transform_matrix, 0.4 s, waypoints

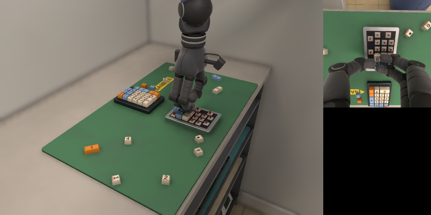R 712 -125 46, 0 1 -100, -44 90 1, 4, tips 0 -16 159, 15 15 161, -15 7 158. Base. Camera 194 257 458, 73 -41 -55, -49 -87 -1
matrix: -0.899 -0.438 -0.003 0.712 -0.438 0.899 0.005 -0.125 0.000 0.006 -1.000 0.046; gripper: 0.004; thumb: 0.000 -0.016 0.159; index: 0.015 0.015 0.161; middle: -0.015 0.007 0.158
base: 0.000 0.000 0.000

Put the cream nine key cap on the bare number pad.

matrix: -0.899 -0.438 -0.002 0.712 -0.438 0.899 0.005 -0.126 -0.001 0.006 -1.000 0.039; gripper: 0.000; thumb: 0.000 -0.013 0.158; index: 0.015 0.008 0.158
